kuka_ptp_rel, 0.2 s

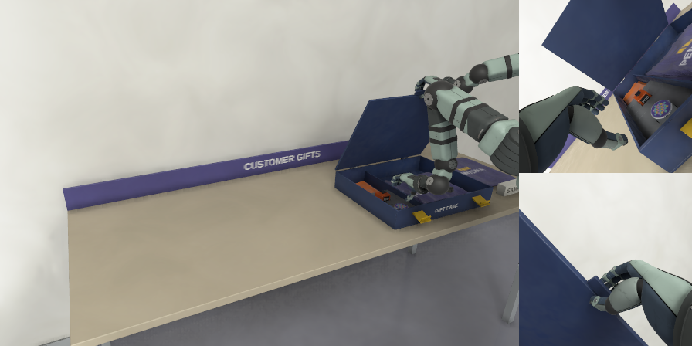R joints 133 8 45 87 38 34 -12, 699 -65 469, 69 0 -73, 73 -1 69, 21, tips 13 22 105, 18 56 105, 3 56 105, -11 56 102. L joints 112 -1 12 129 37 82 28, 474 172 163, 49 -5 -87, -87 7 -49, 58, tips 12 -4 104, 17 -75 106, 3 -74 106, -10 -75 102. Torso joints 831. Base. Camera -523 1191 813, 84 -37 -40, -40 -92 -1

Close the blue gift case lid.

R: PTP_REL {A1 -0.25, A2 -0.48, A3 0.11, A4 -0.83, A5 0.04, A6 -0.32, A7 -0.10}
R: GRIP(19.7)
L: PTP_REL {A1 0.00, A2 -0.05, A3 -0.13, A4 0.06, A5 -0.03, A6 0.11, A7 0.13}
L: GRIP(58.3)
SET_base({forward -0.4, left -0.8, turn_left 0.00})
